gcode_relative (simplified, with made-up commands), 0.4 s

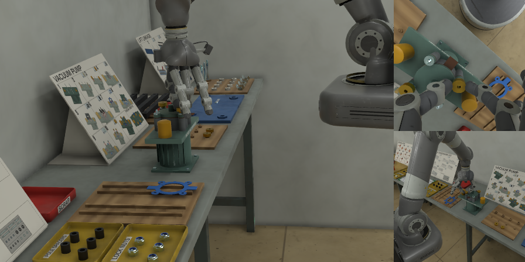R 523 190 185, 0 0 -100, -76 65 0, 21, tips 0 -24 176, 30 108 169, 0 20 177, -30 108 169. Base. Camera -161 1557 541, 41 -87 -27, -91 -41 -6

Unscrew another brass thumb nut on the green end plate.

G91 G1 X-0.3 Y-0.1 Z0.7 A-0.1 B0.0 C30.3 S24.7
M100 (thumb) 0.0 -4.9 0.9
M100 (middle) 0.0 6.7 1.6
